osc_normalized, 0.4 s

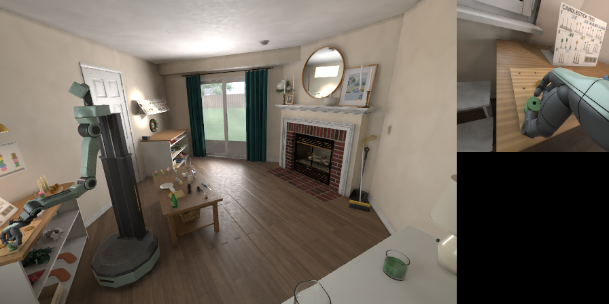R 634 -182 37, 32 -1 -95, -2 -100 0, 25, tips 23 26 129, 22 87 131, 8 53 89, -13 49 79. Base. Camera 1353 1292 853, -94 -16 -29, -15 99 -4

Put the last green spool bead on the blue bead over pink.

[0.000, 0.000, 0.000, 0.000, 0.000, 0.000, 0.75, -0.007, 0.036, -0.001, 0.001, -0.054, 0.001, 0.000, 0.000, 0.000, 0.000, 0.000, 0.000, 0.000, 0.000, 0.000]
